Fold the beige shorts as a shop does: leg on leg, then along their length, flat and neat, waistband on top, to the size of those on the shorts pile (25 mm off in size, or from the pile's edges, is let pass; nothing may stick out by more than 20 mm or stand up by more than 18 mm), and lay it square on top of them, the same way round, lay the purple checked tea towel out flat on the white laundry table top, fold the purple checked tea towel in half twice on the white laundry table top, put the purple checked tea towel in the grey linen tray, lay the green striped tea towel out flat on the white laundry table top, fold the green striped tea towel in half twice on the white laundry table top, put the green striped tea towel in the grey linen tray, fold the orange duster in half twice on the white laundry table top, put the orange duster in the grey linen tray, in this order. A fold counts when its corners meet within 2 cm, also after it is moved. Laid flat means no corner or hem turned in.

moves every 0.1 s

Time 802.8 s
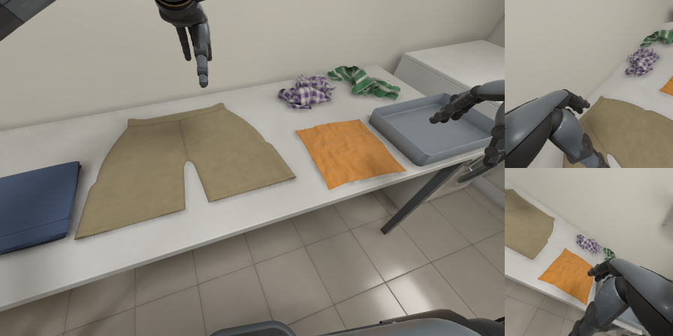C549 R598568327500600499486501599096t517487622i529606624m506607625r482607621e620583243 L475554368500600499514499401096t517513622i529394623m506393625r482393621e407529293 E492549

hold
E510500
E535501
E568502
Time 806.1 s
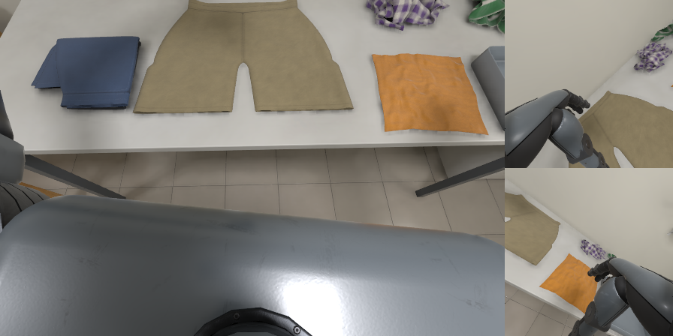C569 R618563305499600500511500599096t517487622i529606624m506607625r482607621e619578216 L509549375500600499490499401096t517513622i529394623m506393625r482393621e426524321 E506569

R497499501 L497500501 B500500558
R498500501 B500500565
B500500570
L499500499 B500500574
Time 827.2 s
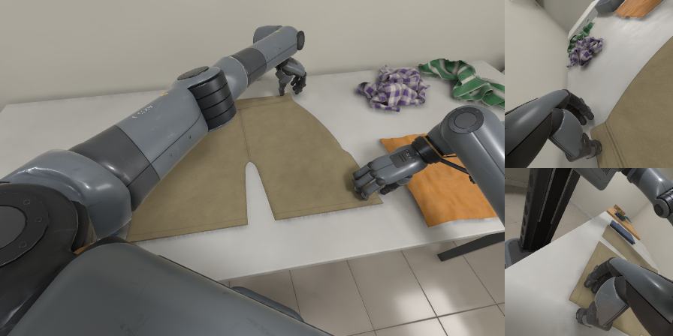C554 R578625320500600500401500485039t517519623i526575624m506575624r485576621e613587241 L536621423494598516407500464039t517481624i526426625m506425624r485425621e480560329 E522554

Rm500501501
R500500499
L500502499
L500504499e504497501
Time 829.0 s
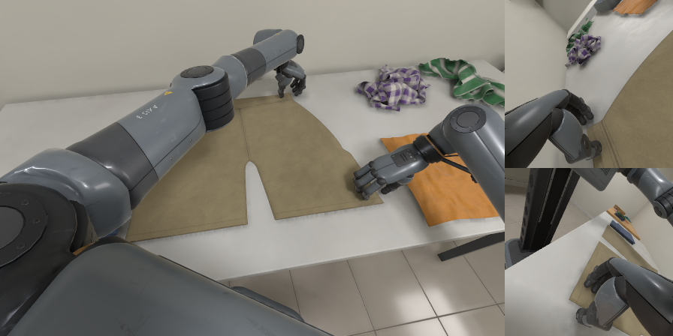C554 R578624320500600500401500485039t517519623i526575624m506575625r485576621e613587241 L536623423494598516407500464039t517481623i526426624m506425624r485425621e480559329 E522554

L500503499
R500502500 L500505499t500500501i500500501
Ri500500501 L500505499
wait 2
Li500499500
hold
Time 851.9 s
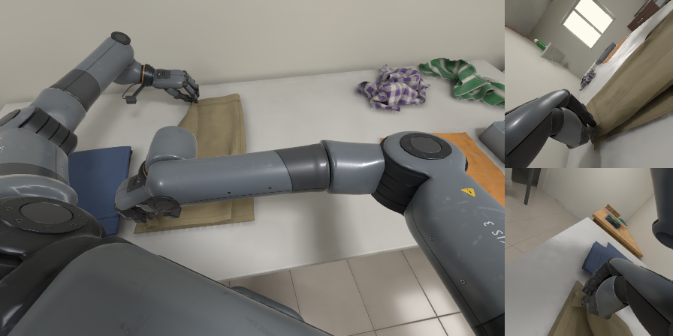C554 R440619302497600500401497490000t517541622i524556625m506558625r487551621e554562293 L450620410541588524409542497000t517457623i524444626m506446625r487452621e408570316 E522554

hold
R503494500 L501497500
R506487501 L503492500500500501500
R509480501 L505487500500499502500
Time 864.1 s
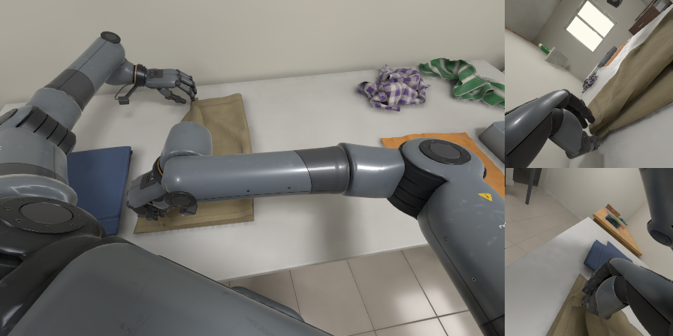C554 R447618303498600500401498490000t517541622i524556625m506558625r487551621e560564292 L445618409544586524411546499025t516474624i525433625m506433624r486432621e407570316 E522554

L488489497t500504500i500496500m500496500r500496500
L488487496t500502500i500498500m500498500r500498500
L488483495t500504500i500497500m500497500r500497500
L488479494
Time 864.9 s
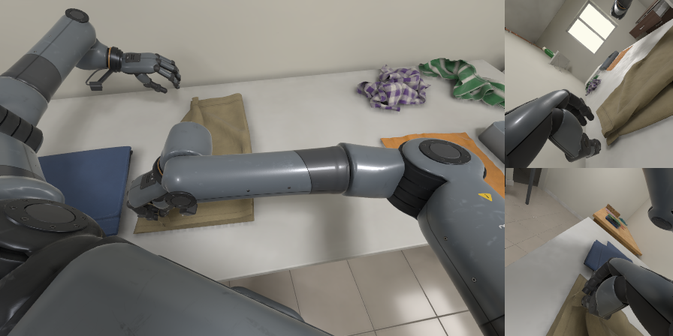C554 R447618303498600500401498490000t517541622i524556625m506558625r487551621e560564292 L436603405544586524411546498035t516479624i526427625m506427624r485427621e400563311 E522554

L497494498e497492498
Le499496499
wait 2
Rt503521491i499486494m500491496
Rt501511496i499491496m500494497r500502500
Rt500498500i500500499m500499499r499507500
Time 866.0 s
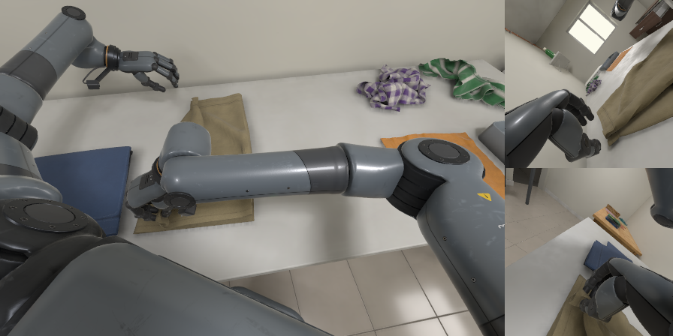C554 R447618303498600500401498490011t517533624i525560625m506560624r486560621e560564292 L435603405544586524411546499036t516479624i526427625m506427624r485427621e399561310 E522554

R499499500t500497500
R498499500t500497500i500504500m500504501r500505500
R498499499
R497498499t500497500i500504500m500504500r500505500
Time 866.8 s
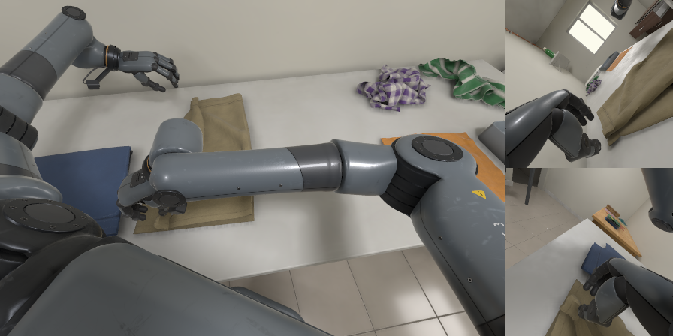C554 R443615302498600500401498490027t517525624i525569625m506569625r485569621e557562293 L435602405544586524411546499036t516479624i526427625m506427624r485427621e399561310 E522554

R495486499i500503500
R498483499t500496500i500504500m500504500r500504500
R501479498
R504477499t500497500i500503500m500503500r500502500
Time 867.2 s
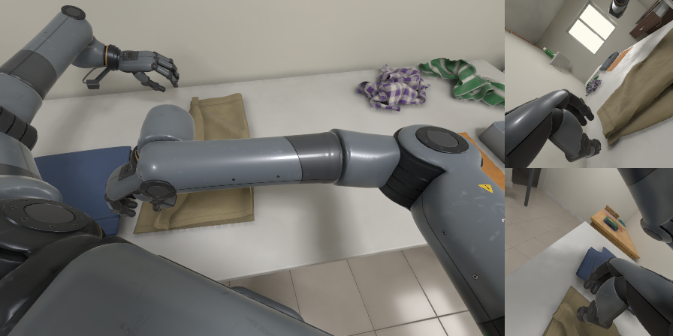C554 R442607302498600500401498490035t517521624i526573625m506573625r485573621e556559293 L435602405544586524411546499036t516479624i526427625m506427624r485427621e399561310 E522554

R506476499r500501500
R506479499t500498500r500501500
R505484499r500501500
R504490499
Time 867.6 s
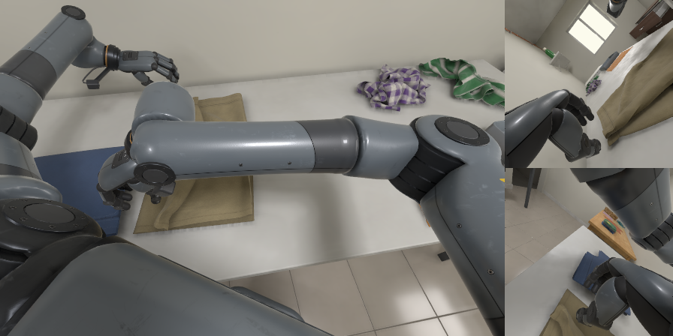C554 R444598301498600500401498490039t516519624i526574625m506575625r485574621e558556294 L435602405544586524411546499036t516479624i526427625m506427624r485427621e399561310 E522554

hold
R500499500
hold
hold
R508496499500501500500
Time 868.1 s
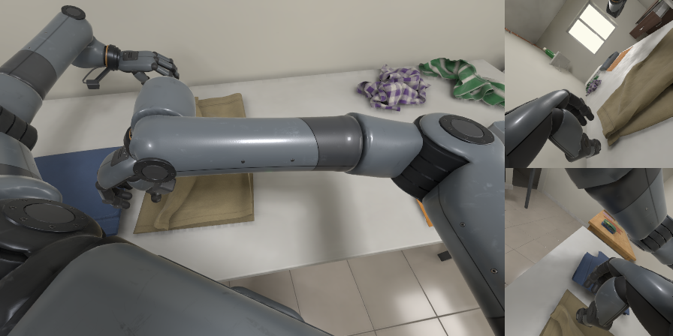C554 R445597301498600500401498490039t516519624i526574625m506575625r485575621e559555294 L435602405544586524411546499036t516479624i526427625m506427624r485427621e399561310 E522554

R518491499500504500500
R528487498500506500500
R535484497500507499500
R538484498500508499500e538491492
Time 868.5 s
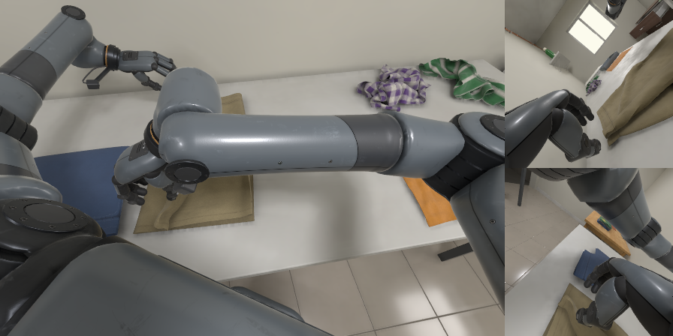C554 R456592301498600501400498498039t516519624i526574625m506575625r485575621e570554292 L435602405544586524411546499036t516479624i526427625m506427624r485427621e399561310 E522554

R538485498499509499500
R539487499499509499500
R539489501500508499500
R539492503500508499500
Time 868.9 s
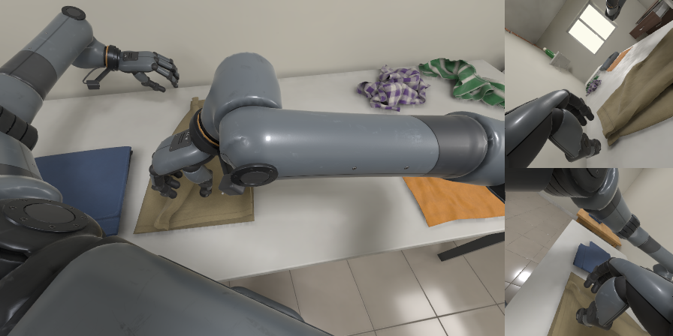C554 R473586300499600501401498512039t516519624i526574625m506575625r485575621e587551286 L435603405544586524411546499036t516479624i526427625m506427624r485427621e399561310 E522554

R538495504499508499500
R538498505499509499500
R539499506500509499500
R539500506500509499500
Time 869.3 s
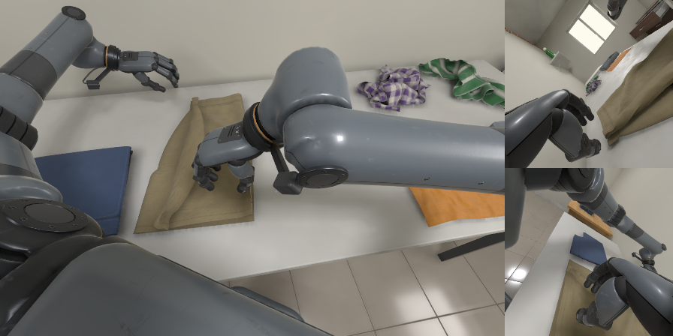C554 R490585303499600501403499525039t516519624i526574625m506575625r485575621e601552277 L435603405544586524411546499036t516479624i526427625m506427624r485427621e399561310 E522554

R539500506499509499500
R539500506499509500500
R539500506500509500500e526494468
R539500506500509499500e522493469
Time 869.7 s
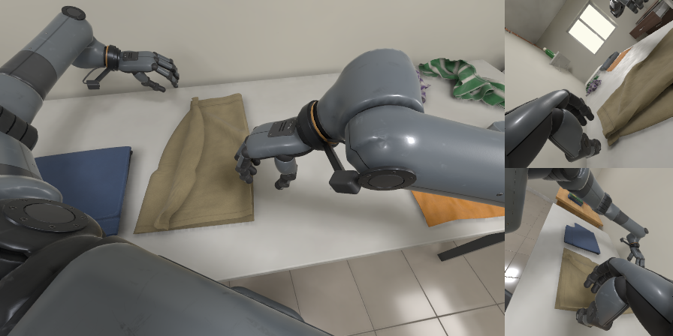C554 R508585305499600500408499538039t516519624i526574625m506575625r485575621e613551263 L435603405544586524411546499036t516479624i526427625m506427624r485427621e399561310 E522554

R540500506500509499500
R540500507500509500500
R540500507500509500500
R537500506500508499500
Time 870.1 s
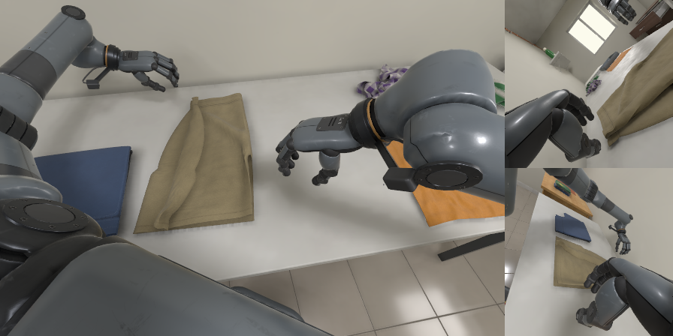C554 R525584308499600500414499551039t516519624i526574625m506575625r485575621e622549248 L435602405544586524411546499036t516479624i526427625m506427624r485427621e399561310 E522554

R531500505500507499500
R523500504500506500500
R516500503500504500500 L500500500
R508500501
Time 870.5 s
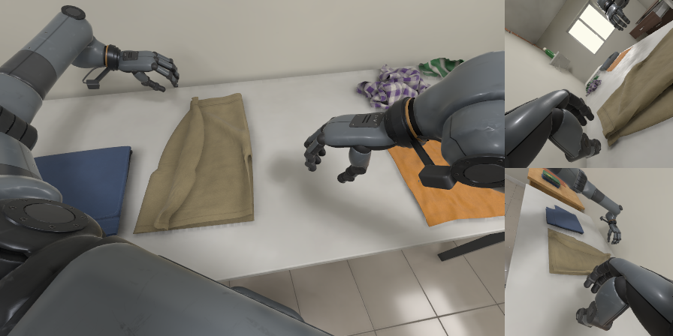C554 R536584310499600501418499558039t516519624i526574625m506575625r485575621e625547238 L435602405544586524411546499036t516479624i526427625m506427624r485427621e399561310 E522554

R503500501
hold
hold
L504499494500500502500t500501500i500499500m500499500r500499500
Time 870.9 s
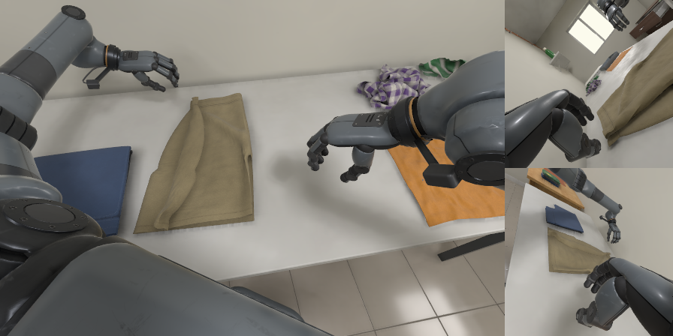C554 R537584310500600500419499558039t516519624i526574625m506575625r485575621e625547238 L435602405544586524411546499036t516479624i526427625m506427624r485427621e399561310 E522554

L509499487499500505500t500503500i500498500m500498500r500498500
L514498480497500507500i500498500r500498500
L517497475496500508500i500498500m500498500r500498500
L518498473496500509500t501502500i500498500m500498500r500498500
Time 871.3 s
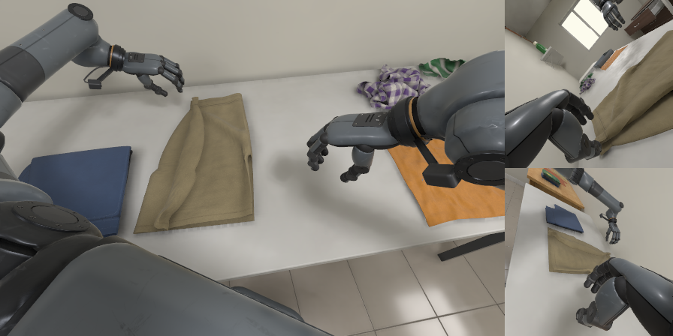C554 R537584310500600500419500558039t516519624i526574625m506575625r485575621e625547238 L440602397535591521407537497040t516482624i526425625m506425624r485425621e392555303 E522554

L518499473496500509500t501502500i500498500m500498500r500498500
L518499473496500509500t500503500i500497500m500497500r500497500
L517499473496500509500
L516499473496501509500t500503500i500497500m500497500r500497500
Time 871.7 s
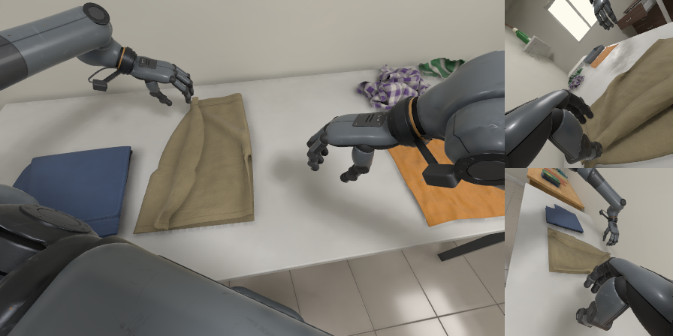C554 R537584310500600500419500558039t516519624i526574625m506575625r485575621e625547238 L448602384522596515403523495045t517484624i526422625m506422624r485422621e389543297 E522554

L515499474496500509500
L514500475496500509500t500503500i500497500m500497500r500497500
L514500474496500509500
L513503472496501510500t500504500i500496500m500496500r500496500
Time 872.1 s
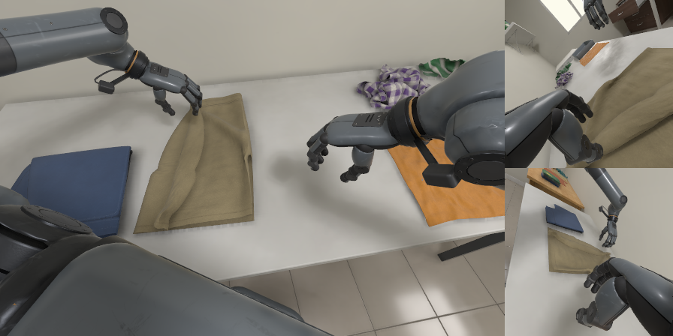C554 R537584310500600500419500558039t516519624i526574625m506575625r485575621e625547238 L453602372508599509401508494051t517487624i527419625m506419624r484419621e389533293 E522554

L514506469496502511500t500502500i500498500m500498500r500498500
L514511469496502511500t500505500i500496500m500496500r500496500
L513515471496501511500t500502500i500498500m500498500r500498500
L511519475496501511500t500506500i500495500m500495500r500495500
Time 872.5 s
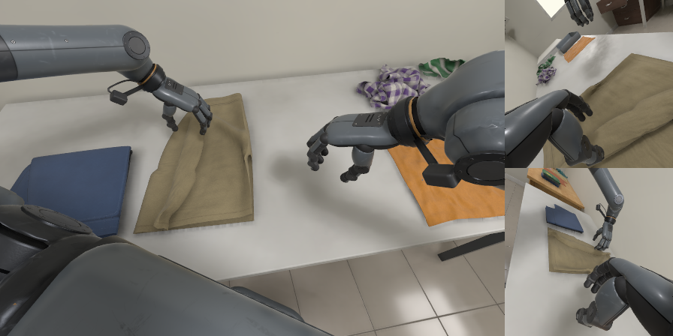C554 R537584310500600500419500558039t516519624i526574625m506575625r485575621e625547238 L459607359491600503401491496059t517491624i527416625m506415624r484415621e389528292 E522554

L508521482496502511500t500502500i500498500m500498500r500498500
L505520491498501507500t500504500i500496500m500497500r500496500
L502520497499500503500i500498500m500498500r500498500
L500517499
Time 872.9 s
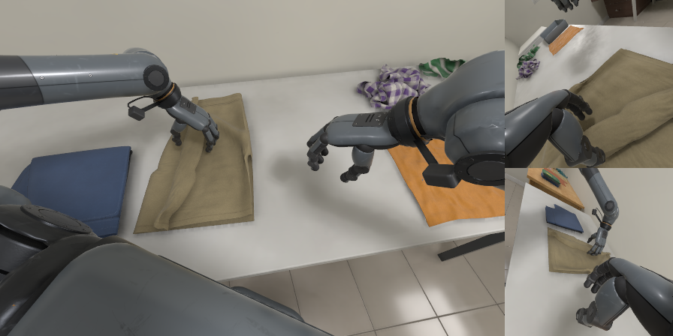C554 R537584310500600500419500558039t516519624i526574625m506575625r485575621e625547238 L461616353479598500402479498066t517494624i527412625m506412624r484412621e388538295 E522554

R500500499 L500512500
L500506500
hold
hold
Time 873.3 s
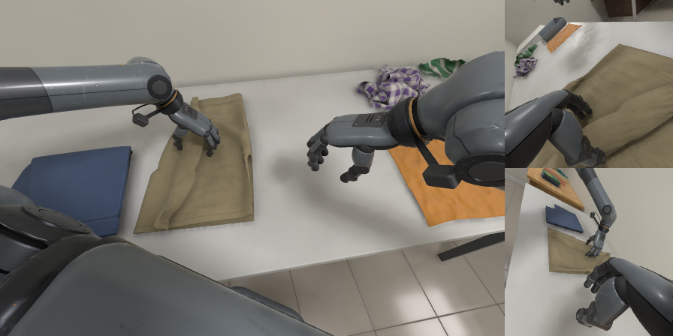C554 R537584310500600500419500558039t516519624i526574625m506575625r485575621e625547238 L461619353480598499402480498067t516495624i527412625m506411624r484411621e388540295 E522554

hold
L497500500
L494500500
L490500500500500501500
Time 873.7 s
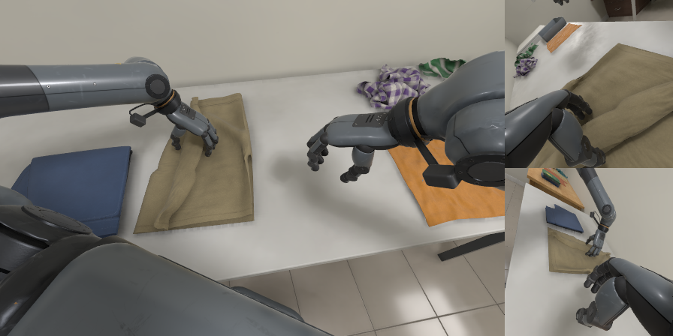C554 R537584310500600500419500558039t516519624i526574625m506575625r485575621e625547238 L459619353479598500402479498067t516495624i527412625m506411624r484411621e388539295 E522554

L488500500
L486499500
L486499500
L486500500
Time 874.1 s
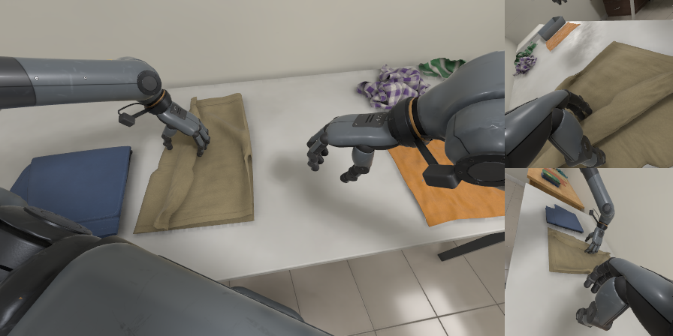C554 R537584310500600500419500558039t516519624i526574625m506575625r485575621e625547238 L453619354479598500402479498067t517495624i527412625m506411624r484411621e388533293 E522554

L487500500
L487500500
L486500500500501500500
L486500500
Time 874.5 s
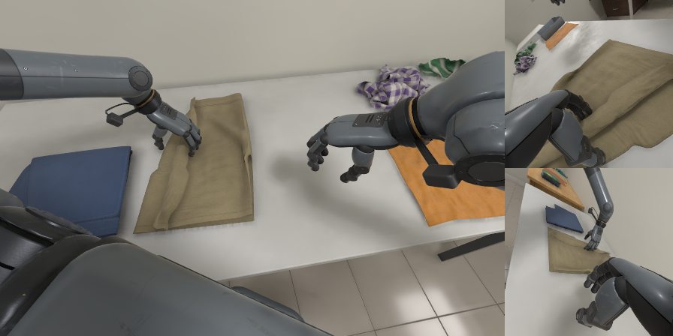C554 R537584310500600500419500558039t516519624i526574625m506575625r485575621e625547238 L447619354479598500402479499067t517495624i527412625m506411624r484411621e389528291 E522554

L486500499
L486500499
L486500500
L488500500
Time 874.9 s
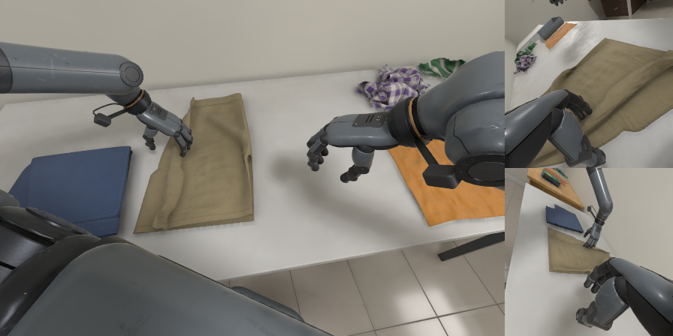C554 R537584310500600500419500558039t516519624i526574625m506575625r485575621e625547238 L441619354479598500402479499067t517495624i527412625m506411624r484411621e391523290 E522554

L490500500
L492500499
L494500500
hold
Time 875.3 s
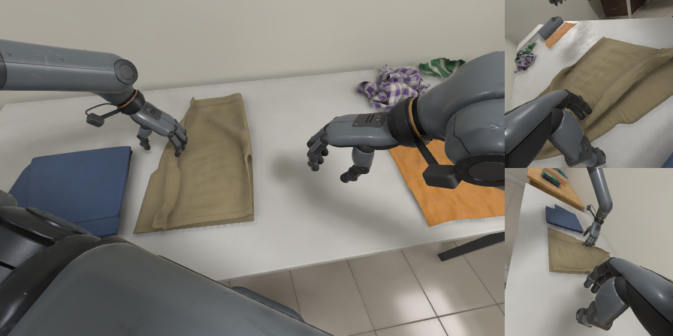C554 R537584310500600500419500558039t516519624i526574625m506575625r485575621e625547238 L437620354479598500402479499067t517495624i527412625m506411624r484411621e391521289 E522554

hold
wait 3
L498500499500500501500t500499500i500501500m500501500
L496499498500500502500t500498500i500502500m500502500r500502500
L493499497500500503500t500496500m500501500r501506500
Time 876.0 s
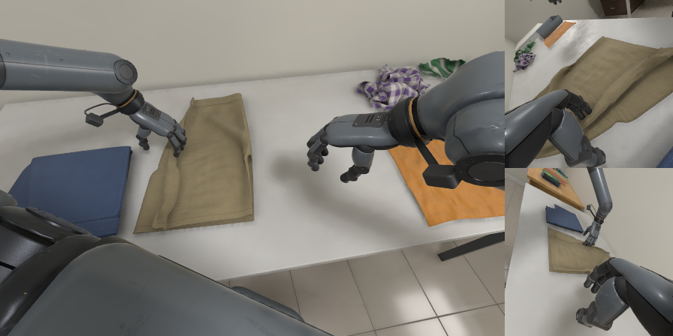C554 R537584310500600500419500558039t516519624i526574625m506575625r485575621e625547238 L437619353477597500403477499066t517495624i527412625m506412624r484412621e392520289 E522554

L492499497500500504500t500498500i500502500m500502500r500502500
L491499497500500504500t500497500i500502500r500505500
L491499497500500504500t501492500i500505500m500503500r500504500
L491500497499499504500t501500500i500501500m500500501r500502500
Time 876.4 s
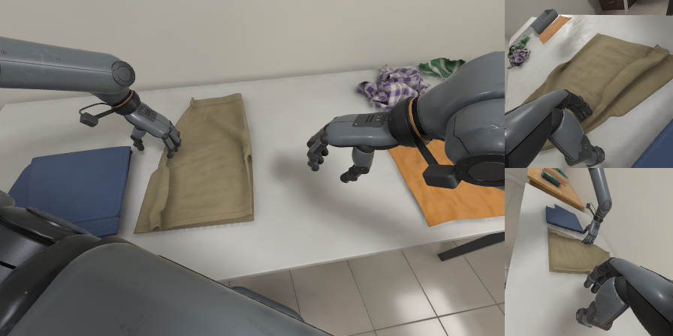C554 R537584310500600500419500558039t516519624i526574625m506575625r485575621e625547238 L433619352472596500404472499060t517491624i527415625m506414624r484417621e393517288 E522554

L491500497499499504500t500494500i500504500m500502500r500503500
L491499497500500504500t499500500i500502500m500502500r500500499
L491499497500500504500t500497500m500501500r500503500
L491499497500500505500t500491499i500505500m500503500r500503500
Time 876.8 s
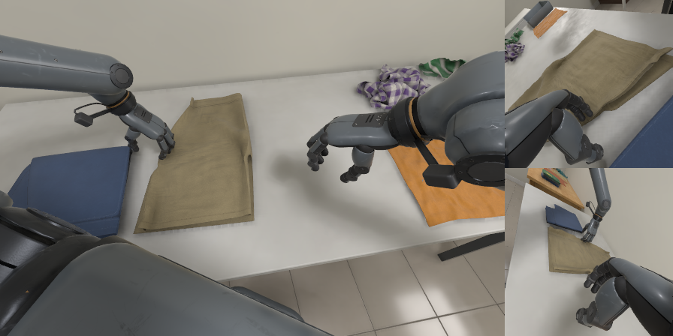C554 R537584310500600500419500558039t516519624i526574625m506575625r485575621e625547238 L428619351466594499406466498054t517487624i527418625m506416625r484419621e394515287 E522554

L491499497500500505500t500498500i500503500m500505500r500502500
L492499498500500504500
L493500498500500503500t500499500i500502500m500501500r500504500
L495500498500500502500t500501500i500501500m500502500r500500501
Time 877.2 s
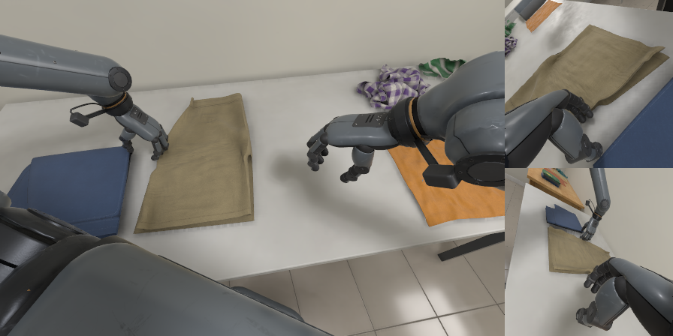C554 R537584310500600500419500558039t516519624i526574625m506575625r485575621e625547238 L425619350460592499408460498047t517484624i526421625m506420625r485422621e395513286 E522554

L496499499t500501500r500499500
L498499499500500501500r500498500
hold
hold
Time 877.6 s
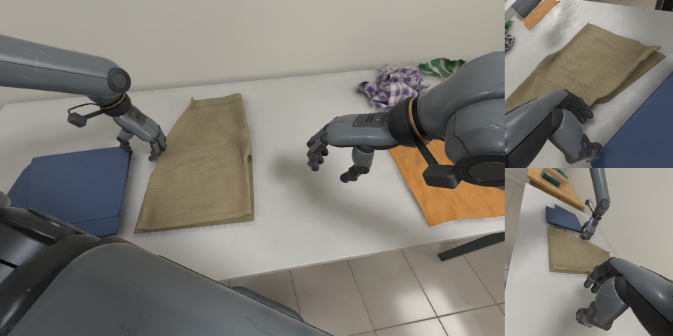C554 R537584310500600500419500558039t516519624i526574625m506575625r485575621e625547238 L423618349459591499409459498047t517485624i526422625m506421625r485421621e395512286 E522554

hold
L501491503
L502482507
L504477512
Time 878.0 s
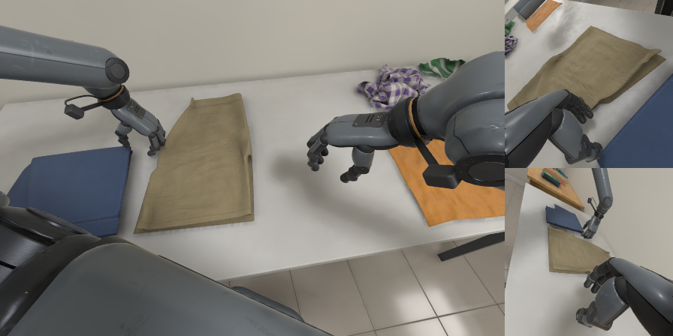C554 R537584310500600500419500558039t516519624i526574625m506575625r485575621e625547238 L424613352459591499409459498047t517485624i526422625m506421625r485421621e396511286 E522554

L506478517
L508487522500499498500
L511496525501497497500
L514500528502497497500
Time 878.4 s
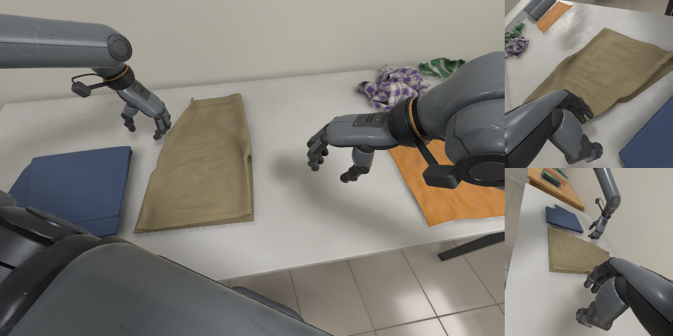C554 R537584310500600500419499558039t516519624i526574625m506575625r485575621e625547238 L429608361462592499408462495047t517485624i526422625m506421625r485421621e392519288 E522554

L516500531502497497500
L519500534502497496500
L520500536502497496500e502556524
L522500537502498497500
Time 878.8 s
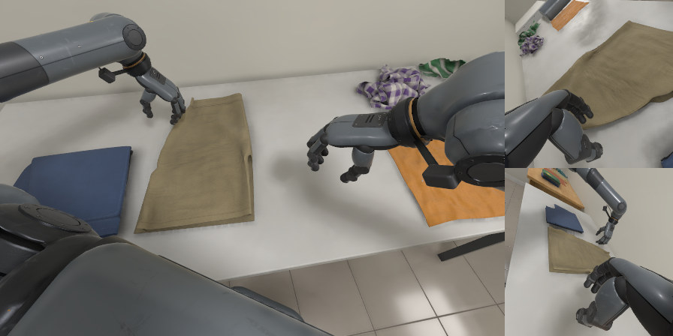C554 R537585310500600501419500558039t516519624i526574625m506575625r485575621e625547238 L437608377467594500406467491047t517485624i526422625m506421625r485421621e389545298 E522554

L522500537502498497500
L521501536503497497500
L518500535503497497500
L515500533502498497500
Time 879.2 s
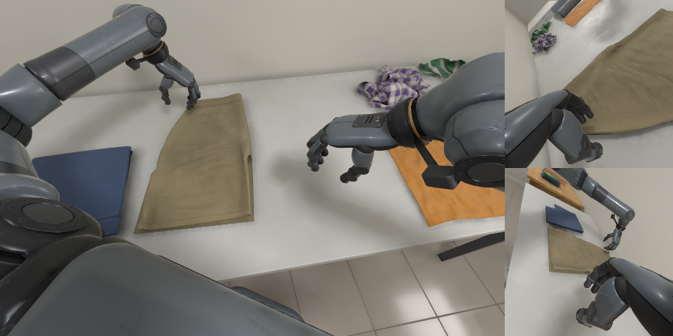C554 R537585310500600500419500558039t516519624i526574625m506575625r485575621e625547238 L446609393472596501405472486047t517485624i526422625m506421625r485421621e399559310 E522554

L512501531502498497500
L507503529502498497500
L503506526502499498500
L501514521
